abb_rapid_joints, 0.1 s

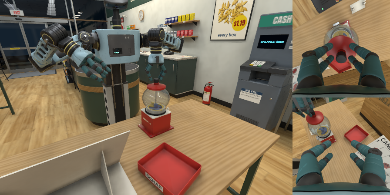R joints 32 63 -14 105 100 -77 54, 514 -260 386, 36 64 -68, 87 -49 0, 46, tips 19 -31 131, 19 31 131, -19 31 131, -19 -31 131. L joints 82 20 -75 91 -97 102 134, 472 36 318, 0 0 -100, 41 91 0, 37, tips 19 27 131, 19 -27 131, -19 -27 131, -19 27 131. Torso joints 773. Base. Camera 1100 -418 519, -78 49 -38, 53 85 -1
T_ROB_R: MoveAbsJ [32.1,63.5,-13.9,105.1,100.2,-76.7,54.3], vmax, fine, tool0;
T_ROB_R: g_MoveTo 45.5;
T_ROB_R: Set_thumb [18.6,-31.0,131.0];
T_ROB_R: Set_index [18.6,30.7,131.0];
T_ROB_R: Set_middle [-18.6,31.1,131.0];
T_ROB_R: Set_ring [-18.6,-31.1,130.7];
T_ROB_L: MoveAbsJ [82.0,20.3,-75.4,90.7,-97.5,101.6,134.2], vmax, fine, tool0;
T_ROB_L: g_MoveTo 37.4;
T_ROB_L: Set_thumb [18.6,26.6,131.4];
T_ROB_L: Set_index [18.6,-27.0,131.1];
T_ROB_L: Set_middle [-18.6,-27.5,130.8];
T_ROB_L: Set_ring [-18.6,27.3,130.9];
Set_torso [773.3];
Set_base [0.0,0.0,0.0];

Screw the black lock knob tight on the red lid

T_ROB_R: g_MoveTo 45.9;
T_ROB_R: Set_thumb [18.6,-31.1,131.0];
T_ROB_R: Set_index [18.6,31.0,131.1];
T_ROB_R: Set_middle [-18.6,30.9,131.0];
T_ROB_R: Set_ring [-18.6,-30.8,130.6];
T_ROB_L: MoveAbsJ [81.3,18.9,-74.8,90.3,-98.3,102.0,160.1], vmax, fine, tool0;
T_ROB_L: g_MoveTo 37.7;
T_ROB_L: Set_thumb [18.6,26.6,131.1];
T_ROB_L: Set_index [18.6,-26.7,131.0];
T_ROB_L: Set_middle [-18.6,-27.3,130.8];
T_ROB_L: Set_ring [-18.6,27.1,130.9];
Set_base [-0.1,0.1,0.0];
